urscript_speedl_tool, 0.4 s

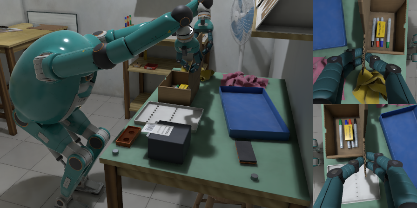R 136 366 1096, 22 88 42, 94 -7 -34, 1, tips 0 -10 146, 12 9 147, -12 8 148. L 214 371 1345, -7 88 -47, -96 7 27, 0, tips 0 8 147, 12 -10 147, -12 -10 147. Base. Camera 548, 0 43 90, 100 -1 0

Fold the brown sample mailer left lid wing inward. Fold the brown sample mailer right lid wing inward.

speedl(in_tool([0.002, -0.018, 0.004, -0.15, -0.01, 0.51]), a=5) # right
rq_move(255) # right
set_thumb([0.000, 0.039, -0.026]) # right
set_index([0.000, -0.029, -0.016]) # right
set_middle([0.000, -0.034, -0.019]) # right
speedl(in_tool([0.003, 0.020, 0.000, 0.15, -0.01, -0.52]), a=5) # left
rq_move(255) # left
set_thumb([0.000, -0.048, -0.032]) # left
set_index([0.000, 0.033, -0.019]) # left
set_middle([0.000, 0.033, -0.021]) # left
set_base([0.000, 0.000, 0.000])
